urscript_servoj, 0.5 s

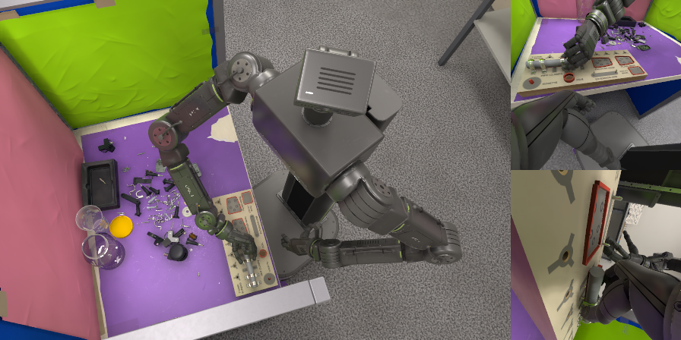R joints 51 21 -114 84 -18 23 -15, 306 98 36, 34 79 -51, -92 39 -1, 20, tips 13 16 105, 13 62 105, 5 37 61, -8 33 55, -18 34 48. L joints -48 41 -17 126 45 -42 19, 120 127 41, -48 -49 -73, -88 30 38, 81, tips 13 10 103, 18 -89 104, 3 -90 105, -11 -90 102, -24 -88 86. Torso joints 805. Base. Camera 457 249 1385, -25 -26 -93, -79 61 4
servoj([0.8979, 0.3704, -1.9876, 1.4706, -0.3207, 0.4080, -0.2531]) # right
rq_move(191) # right
set_thumb([0.013, 0.016, 0.105]) # right
set_index([0.013, 0.062, 0.105]) # right
set_middle([0.005, 0.037, 0.061]) # right
set_ring([-0.008, 0.033, 0.055]) # right
set_little([-0.018, 0.034, 0.048]) # right
servoj([-0.8406, 0.7210, -0.2999, 2.2031, 0.7880, -0.7398, 0.3336]) # left
rq_move(0) # left
set_thumb([0.013, 0.010, 0.103]) # left
set_index([0.018, -0.089, 0.104]) # left
set_middle([0.003, -0.090, 0.105]) # left
set_ring([-0.011, -0.090, 0.102]) # left
set_little([-0.024, -0.088, 0.086]) # left
set_torso([0.805])
set_base([0.000, 0.000, 0.0000])

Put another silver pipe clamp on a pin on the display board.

servoj([1.2089, 0.3804, -2.1857, 1.6790, -0.3375, 0.3619, -0.0606]) # right
rq_move(193) # right
set_thumb([0.013, 0.017, 0.105]) # right
set_little([-0.017, 0.033, 0.050]) # right
servoj([-0.8399, 0.7217, -0.3000, 2.2021, 0.7899, -0.7390, 0.3329]) # left
